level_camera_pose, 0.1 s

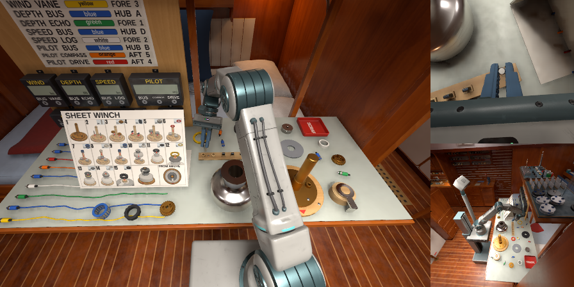R -43 561 515, -14 82 -56, -97 0 24, 9. Base. Head -1 47. Camera 647, 0 73 68, 100 0 0
R489640379486582444403500524009 B500500500 E500500

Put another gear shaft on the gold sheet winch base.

R501638375486581444403500524000
